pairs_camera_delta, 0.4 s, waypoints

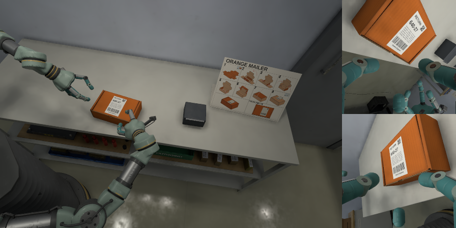R -200 29 903, -47 -38 80, -4 91 41, 59, tips 0 -38 146, 33 19 147, -33 19 146. L -398 -93 916, 54 47 70, 44 -86 24, 60, tips 0 38 147, 33 -19 147, -33 -19 147. Base. Camera 1754, 9 -54 -84

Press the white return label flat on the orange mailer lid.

done
